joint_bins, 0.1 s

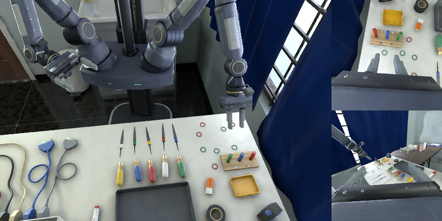R joints 18 11 2 137 90 64 26, 388 -89 1080, 48 88 -7, 88 -48 -2, 110. L joints 34 19 -8 112 50 9 98, 450 477 906, 57 11 -81, 20 -98 1, 36. Torso joints 503. Camera 981 223 1616, -64 -2 -77, -4 100 0

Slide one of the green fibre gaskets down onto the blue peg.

128 128 128 128 128 128 128 255 128 128 128 128 128 128 128 83 128
